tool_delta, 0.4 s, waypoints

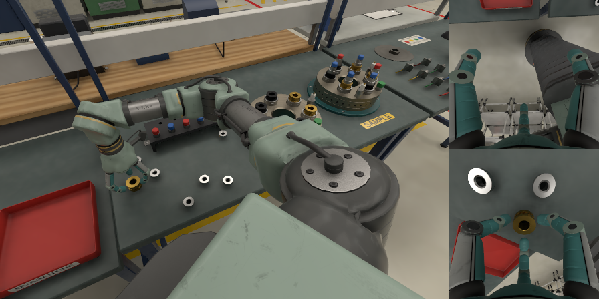R -281 553 361, 0 100 0, 47 0 -88, 50, tips 0 -33 146, 28 16 146, -29 17 146. L -340 219 18, 0 100 0, 60 0 80, 142, tips 0 82 147, 71 -41 147, -71 -41 147. Base. Head -53 49. Camera 583, 0 75 66, 100 0 0

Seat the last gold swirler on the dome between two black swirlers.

R500500511500500500487t500507500i494497500m506496500 L500500500500500500500 B500500500
